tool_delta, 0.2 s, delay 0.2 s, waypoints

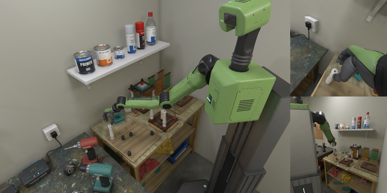R -301 873 925, -15 98 -16, -76 -1 65, 41, tips 14 19 124, 23 74 125, 7 75 125, -10 40 66. Base. Camera 1067, -3 58 81, 100 5 0

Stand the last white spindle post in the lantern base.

R495500513500500499500t500500500i500500500r500500500 B500500500
